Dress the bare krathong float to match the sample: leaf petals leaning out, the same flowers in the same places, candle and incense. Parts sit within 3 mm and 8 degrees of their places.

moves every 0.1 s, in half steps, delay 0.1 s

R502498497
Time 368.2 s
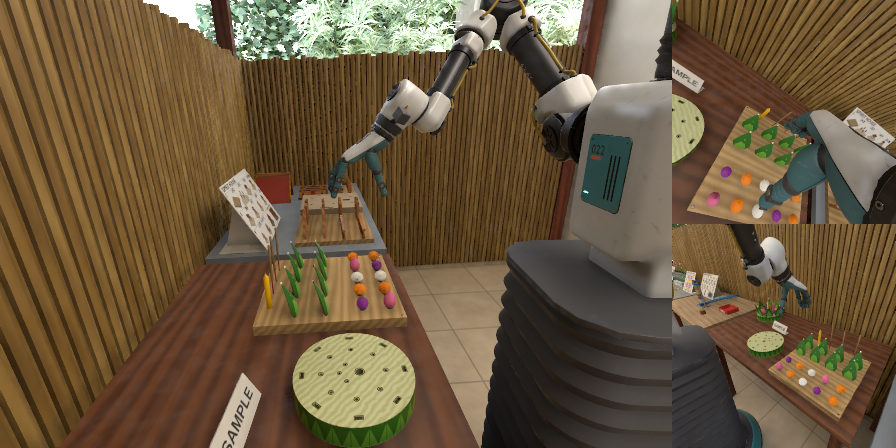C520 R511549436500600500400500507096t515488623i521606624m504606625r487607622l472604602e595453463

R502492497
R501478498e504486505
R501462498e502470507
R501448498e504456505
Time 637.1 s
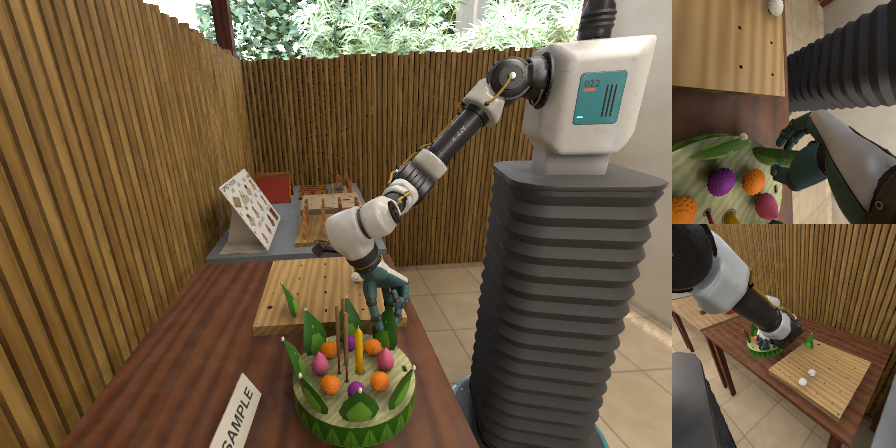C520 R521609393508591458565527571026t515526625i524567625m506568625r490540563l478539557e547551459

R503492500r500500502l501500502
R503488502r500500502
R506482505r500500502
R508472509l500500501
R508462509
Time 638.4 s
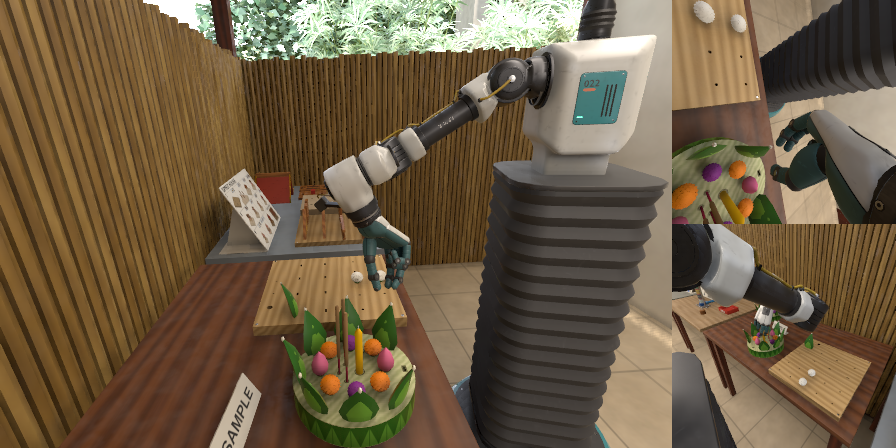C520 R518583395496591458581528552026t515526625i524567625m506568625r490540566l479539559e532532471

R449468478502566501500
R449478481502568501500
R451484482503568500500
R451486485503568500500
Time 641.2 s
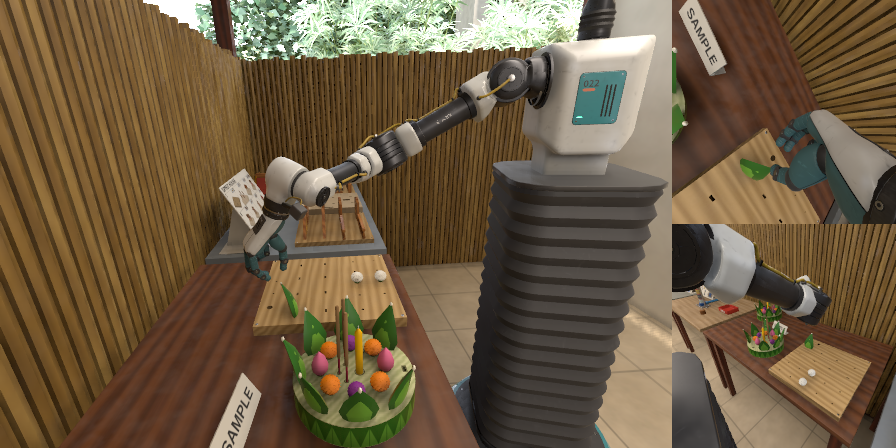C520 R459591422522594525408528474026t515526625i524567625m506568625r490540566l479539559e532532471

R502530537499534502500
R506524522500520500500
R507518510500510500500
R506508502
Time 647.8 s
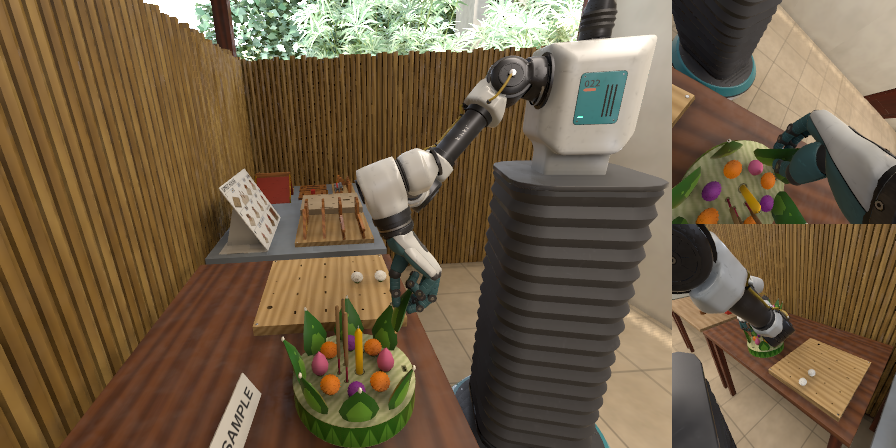C520 R529590376472595486596528495009t515534625i524558626m507559625r490542556l478542551e552553449

R512552491497486500500
R507540498497494500500
R504526501
R503514502
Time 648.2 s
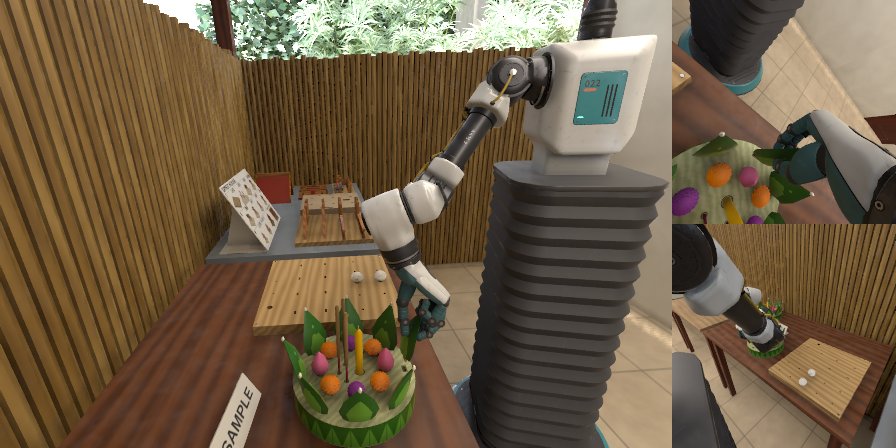C520 R531601374474595482596527504009t515534625i524558626m507559625r490542556l478542551e556556447

R502504501
hold
hold
hold
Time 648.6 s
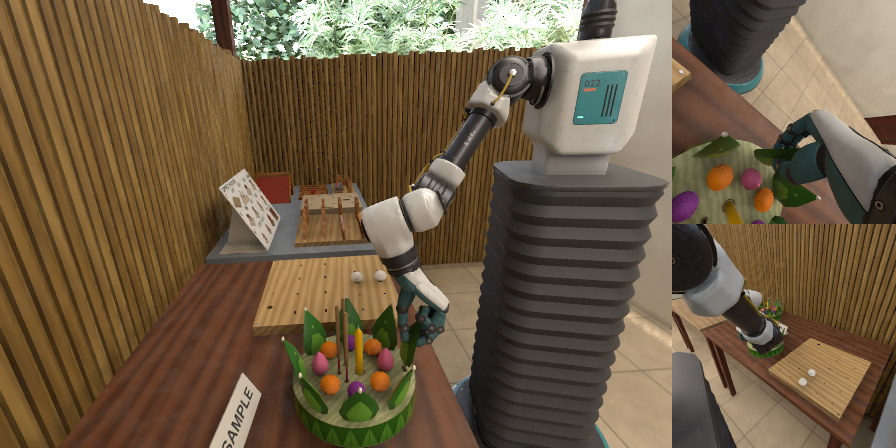C520 R531602374474595481596527504009t515534625i524558626m507559625r490542556l478542551e557556447

R503498502500502500500
R502500501500506500500
R502500501500508500500
R502500501
R502502501
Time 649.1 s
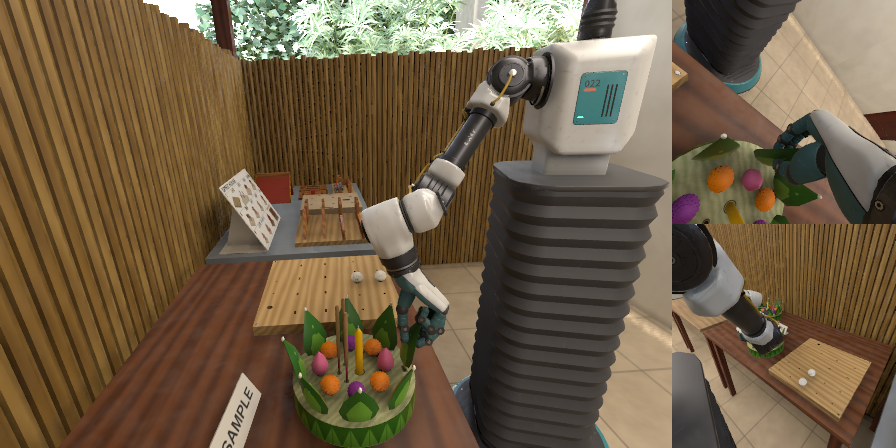C520 R531603374473595483596527500009t515534625i524558626m507559625r490542556l478542551e557557448

R503504500
R503502500
R503502500
R502502501
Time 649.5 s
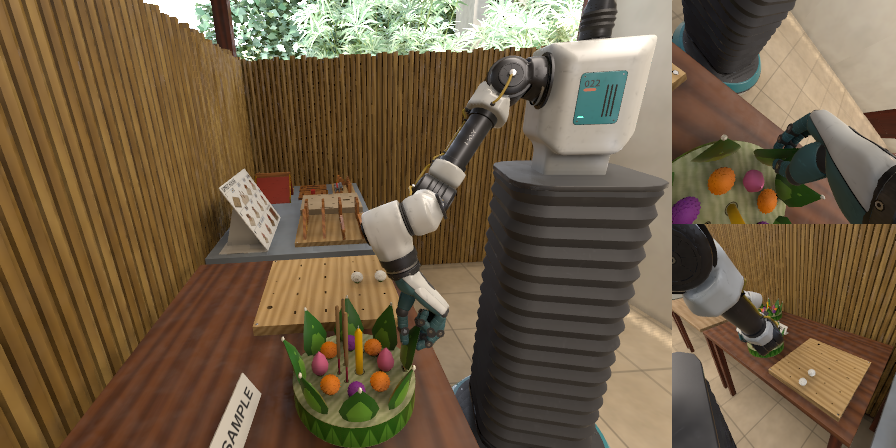C520 R531604374473595483596527500009t515534625i524558626m507559625r490542556l478542551e557557447

R503504502
R503506502
R503506500
R503506500
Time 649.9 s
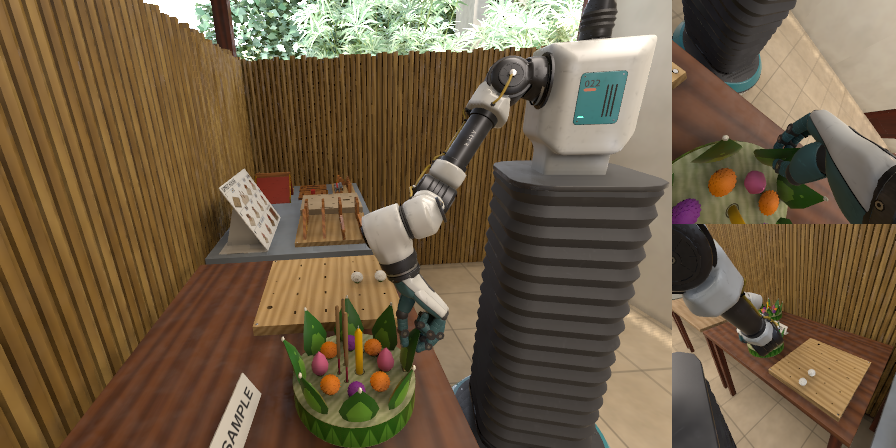C520 R531606374473595483596527500009t515535625i524558626m507559625r490542556l478542551e558557447

R502506501
R502508501
R502506501
R502502501
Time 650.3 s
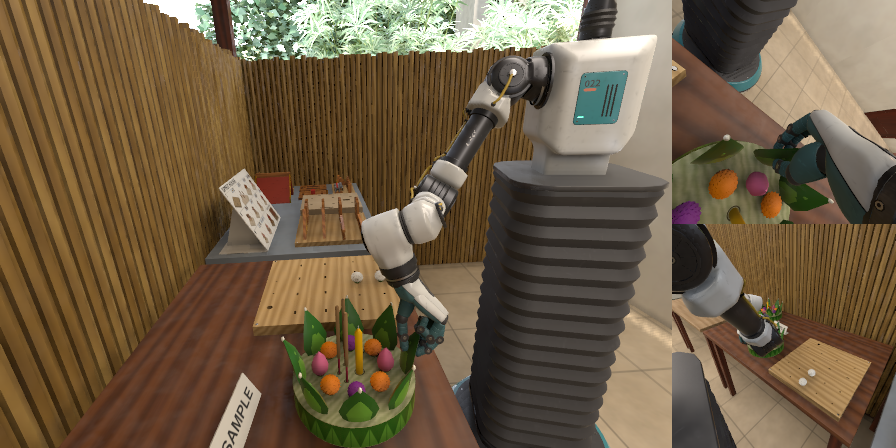C520 R531608374473595483596527500009t515535625i524558626m507559625r490542556l478542551e558558447

hold
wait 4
R502498501
hold
hold
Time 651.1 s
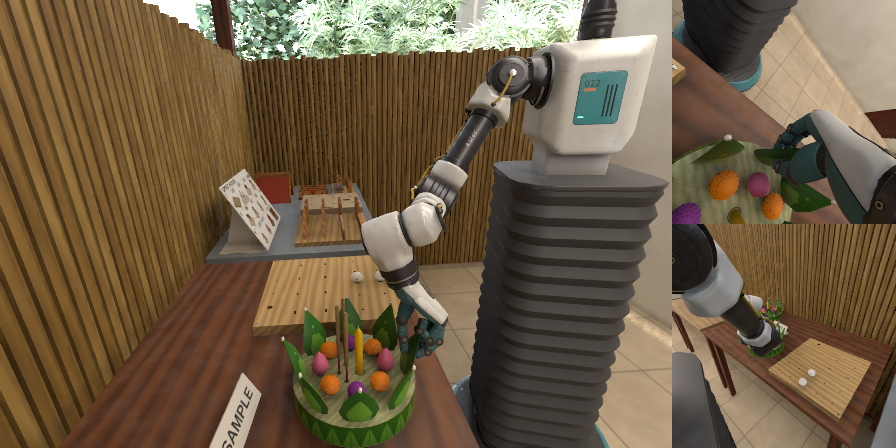C520 R531609374473595483596527500009t515534625i524558626m507559625r490542556l478542551e558558447

hold
Rt501507498i499497499m500497499
Rt499500500i500499500m500499500
Rt500498500i500502500m500502500
Rt500496500i500504500m500504500
Rt500492499i500511499m500510499r500499502l500499501
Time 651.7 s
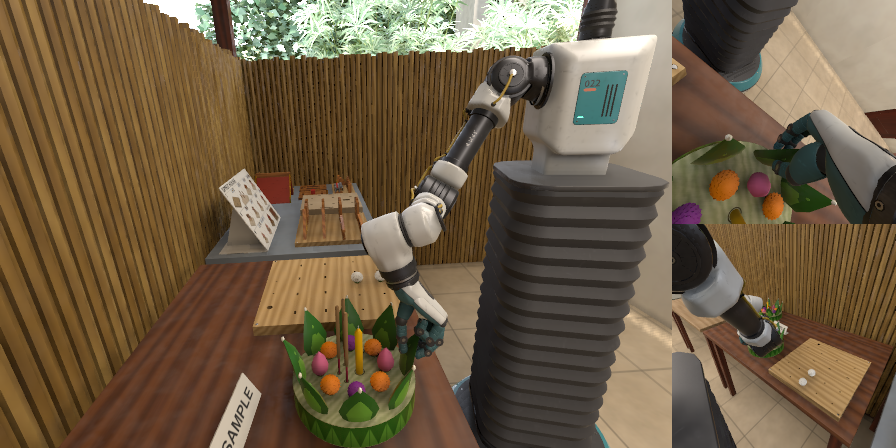C520 R531609374473595483596527500013t514532625i524560626m507561625r490542556l478542551e558558447

Ri500509500m500508500r501497503l501498505
Rt500496500i500505500m500504500r500498506l500499504
Rr500499504l501498504
R502494501r500500503l500499504
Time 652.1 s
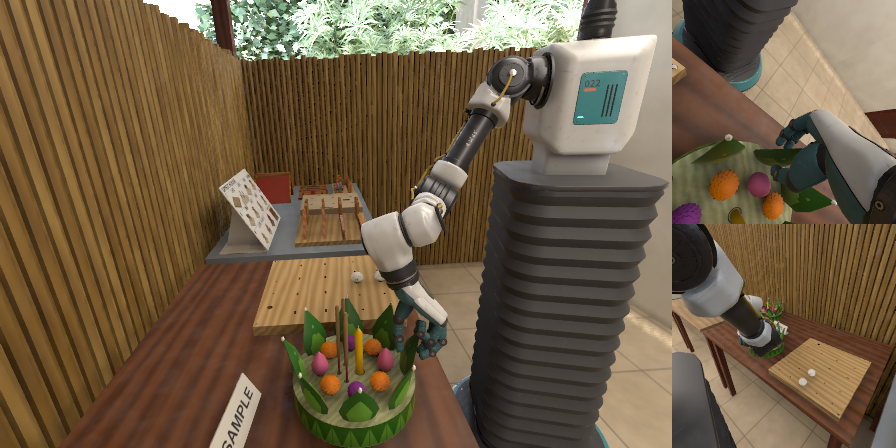C520 R531609374473595483596527500027t514526624i524568626m507568625r490540561l478540555e558558447

Rr500500502l501499504
R504492501r500500502
R504490501r500500502
R506484502r500500502l500500501
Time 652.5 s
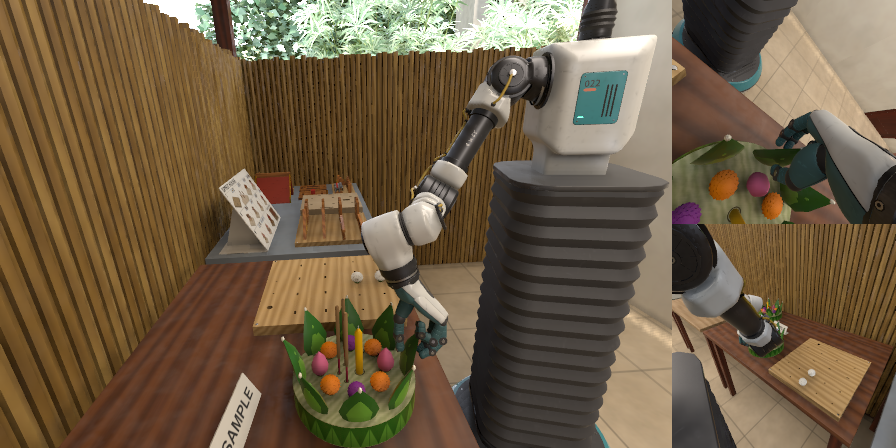C520 R531608374473595483596527500027t514526625i524567626m507567625r490540564l479539559e558558447

R510474503r500500502
R513464503
R514458501
R516454502
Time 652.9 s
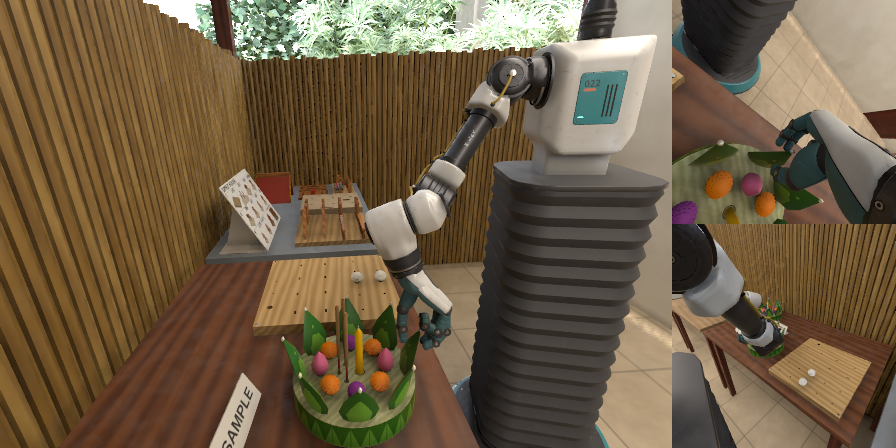C520 R533601374473595483596527500027t514526625i524567626m507567625r490540565l478539559e557557449

R517450501500502500500
R514438501501506498500
R513422500502514497500
R508408499505522494500t501489500i500511500m500511500
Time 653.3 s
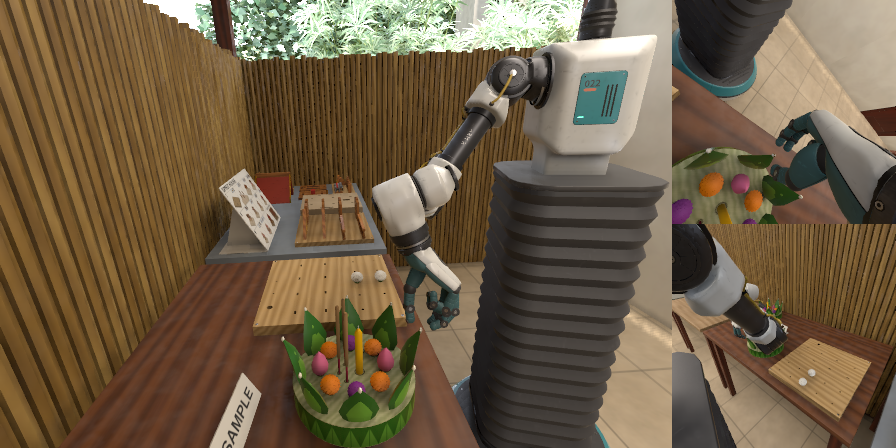C520 R536589374473595485596526495027t514526625i524567626m507567625r490540566l478539559e553555450

R504400498505528491500t501488500i500512500m500512500
R501400498503530490500
R500410500503528490500
R498428499503524492500
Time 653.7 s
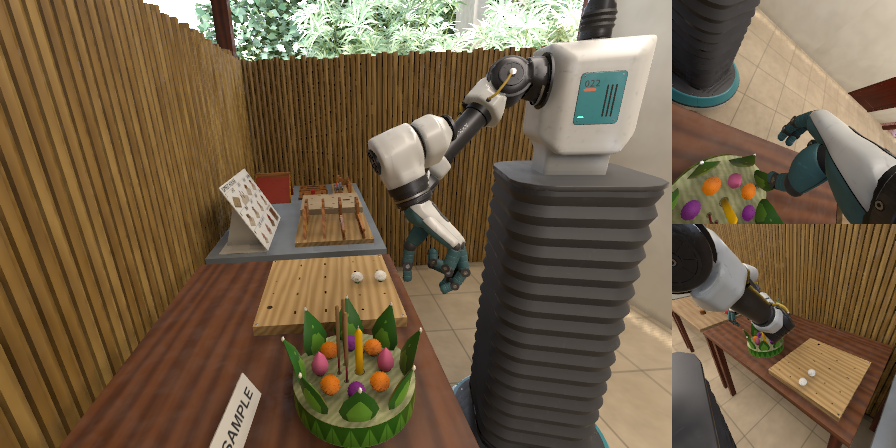C520 R536569374477597492595520476050t515515625i524579626m507579625r490540566l478539559e544546450

R498446499502520494500
R500462500502514494500
R502474501501508496500
R502486501
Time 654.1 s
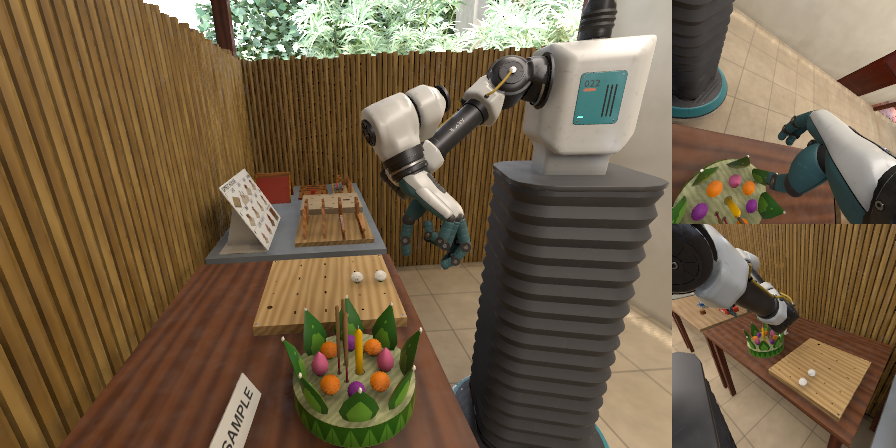C520 R535560374481598496592517466050t515514625i524579626m507579625r490540566l478539559e541541450

hold
hold
hold
hold
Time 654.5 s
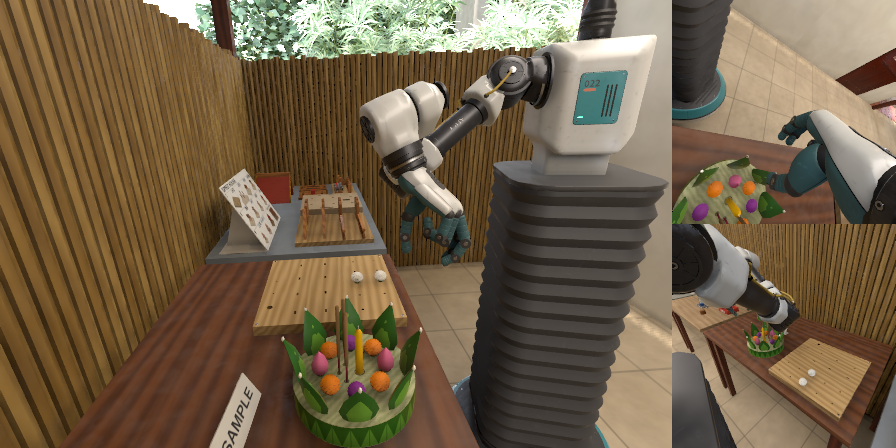C520 R535560374481598496592517466050t515514625i524579626m507579625r490540566l478539559e540541450

hold
hold
hold
hold
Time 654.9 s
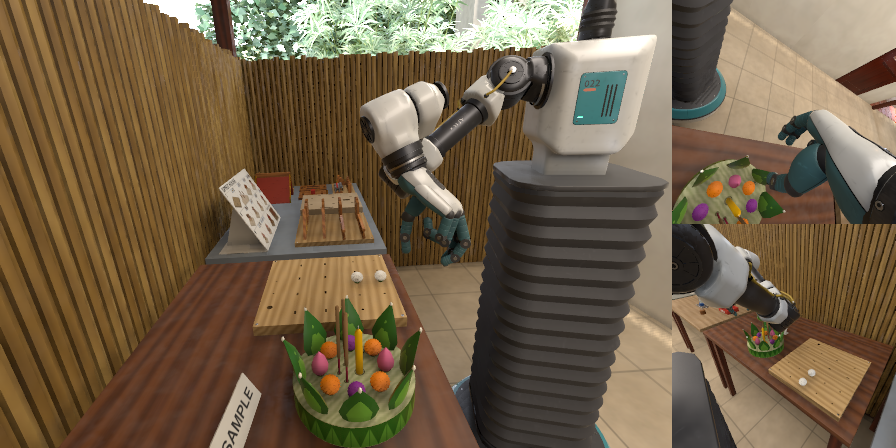C520 R535560374481598496592517466050t515514625i524579626m507579625r490540566l478539559e540541450

done
